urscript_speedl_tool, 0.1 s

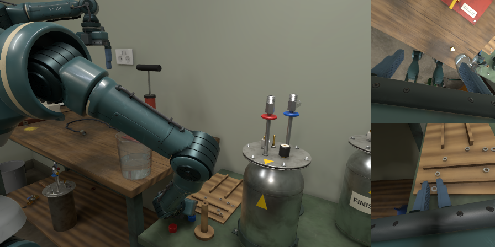R 14 548 784, 37 51 78, 91 -1 -42, 15. L -347 56 962, 0 100 0, 95 0 -32, 110. Base. Camera 1231, 0 29 96, 100 0 0

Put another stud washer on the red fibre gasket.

speedl(in_tool([0.000, 0.000, 0.000, 0.00, 0.00, 0.00]), a=5) # right
rq_move(220) # right
speedl(in_tool([0.000, 0.000, 0.000, 0.00, 0.00, 0.00]), a=5) # left
rq_move(0) # left
set_base([0.000, 0.000, 0.00])
